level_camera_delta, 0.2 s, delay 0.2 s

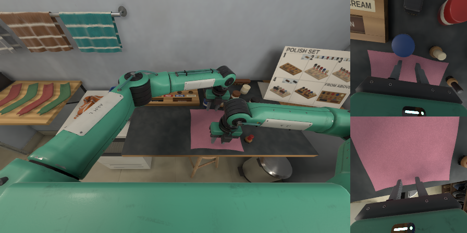R 199 502 244, 0 100 0, 100 0 -6, 37. L 212 503 448, 0 100 0, 100 0 -6, 37. Base. Head 0 52. Camera 1387, 0 79 61, 100 0 0

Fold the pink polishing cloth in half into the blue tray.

R500505500 L500505500 B500500500
